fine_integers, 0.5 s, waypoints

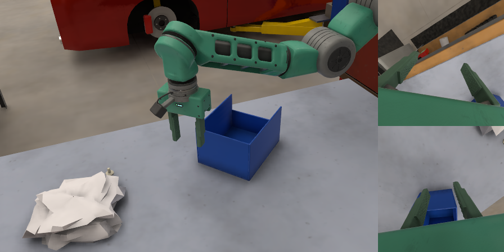R 302 -528 147, 0 1 -100, -2 -100 -1, 55. L 476 -23 178, 0 0 -100, 0 -100 0, 104. Base. Camera 935 -169 686, -72 -40 -56, -44 89 -7
30175,-52801,14689,-31330,315,20,5475,47568,-2309,17848,31395,7,37,10400,0,0,0

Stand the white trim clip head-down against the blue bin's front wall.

33924,-71627,9185,-31412,582,74,1975,47568,-2312,17843,31404,7,8,10400,-8,21,-4
